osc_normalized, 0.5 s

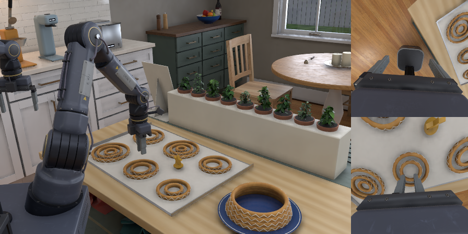R 391 -399 90, 0 0 -100, -91 -42 0, 22. L 443 49 275, 0 0 -100, 0 -100 0, 110. Base. Camera -877 -462 728, 93 -5 -37, -8 -100 -4

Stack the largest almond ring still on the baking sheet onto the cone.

[0.400, 0.513, -0.132, 0.000, 0.000, 0.000, 0.60, 0.001, 0.003, 0.000, 0.000, 0.000, 0.000, -1.00, 0.000, 0.000, 0.000]
